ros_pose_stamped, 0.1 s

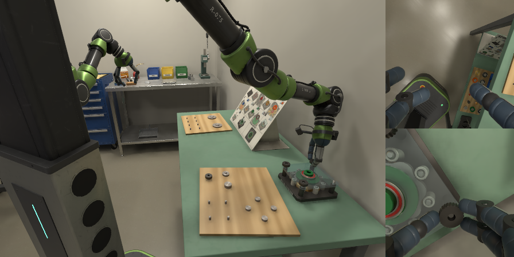R 444 -635 76, 10 1 -99, 99 5 10, 21, tips 0 -19 145, 12 18 147, -12 19 146. L 513 279 307, 18 3 -98, 66 -75 10, 57, tips 0 31 145, 12 -57 147, -12 -29 147. Base. Camera -345 -508 515, 82 40 -41, 42 -91 -3
right_pose: {position: {x: 0.4438, y: -0.6352, z: 0.0758}, orientation: {x: 0.686, y: 0.725, z: 0.039, w: 0.033}}
right_gripper: {position: 0.0207}
right_thumb: {thumb_x: 0.0000, thumb_y: -0.0194, thumb_z: 0.1449}
right_index: {index_x: 0.0115, index_y: 0.0183, index_z: 0.1467}
right_middle: {middle_x: -0.0115, middle_y: 0.0185, middle_z: 0.1463}
left_pose: {position: {x: 0.5128, y: 0.2788, z: 0.3071}, orientation: {x: 0.931, y: 0.355, z: 0.088, w: 0.018}}
left_gripper: {position: 0.0573}
left_thumb: {thumb_x: 0.0000, thumb_y: 0.0310, thumb_z: 0.1455}
left_index: {index_x: 0.0115, index_y: -0.0574, index_z: 0.1469}
left_middle: {middle_x: -0.0115, middle_y: -0.0294, middle_z: 0.1469}
base: {forward: 0.0000, left: 0.0000, turn_left: 0.000}

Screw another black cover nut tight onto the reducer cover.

right_pose: {position: {x: 0.4440, y: -0.6369, z: 0.0798}, orientation: {x: 0.471, y: 0.881, z: 0.048, w: 0.025}}
right_gripper: {position: 0.0246}
right_thumb: {thumb_x: 0.0000, thumb_y: -0.0219, thumb_z: 0.1449}
right_index: {index_x: 0.0115, index_y: 0.0209, index_z: 0.1467}
right_middle: {middle_x: -0.0115, middle_y: 0.0214, middle_z: 0.1462}
left_pose: {position: {x: 0.5122, y: 0.2788, z: 0.3074}, orientation: {x: 0.931, y: 0.355, z: 0.088, w: 0.018}}
left_thumb: {thumb_x: 0.0000, thumb_y: 0.0312, thumb_z: 0.1455}
left_index: {index_x: 0.0115, index_y: -0.0574, index_z: 0.1470}
left_middle: {middle_x: -0.0115, middle_y: -0.0299, middle_z: 0.1468}
